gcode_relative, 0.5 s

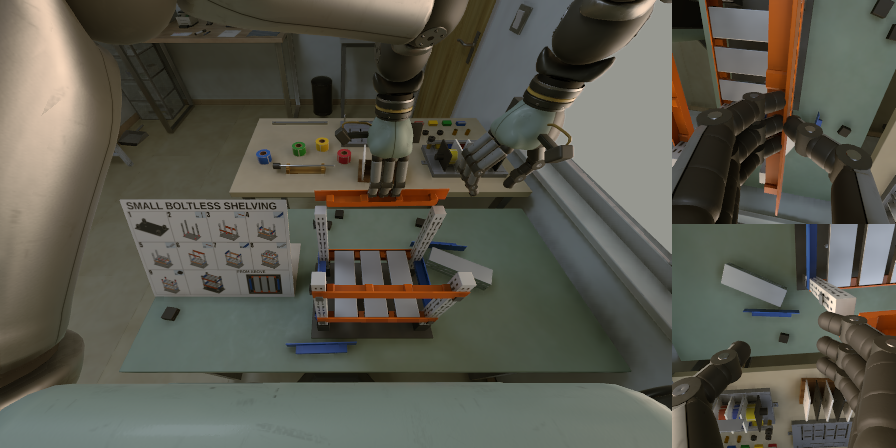R 471 -304 1120, -1 0 -100, 0 100 0, 59, tips 0 -40 145, 23 37 147, 0 37 146, -23 37 146. L 485 -98 1087, -15 -1 -99, 99 0 -15, 0, tips 0 8 143, 23 -6 146, 0 -6 147, -23 -6 146. Base. Head 0 52. Camera 130 -2 1418, 62 0 -79, 0 -100 0

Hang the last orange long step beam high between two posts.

T1 G91 G1 X-0.2 Y-0.3 Z0.0 A0.0 B0.0 C0.0 S59.3
T2 G91 G1 X-1.3 Y-0.1 Z-12.2 A3.3 B0.9 C-0.2 S0.0
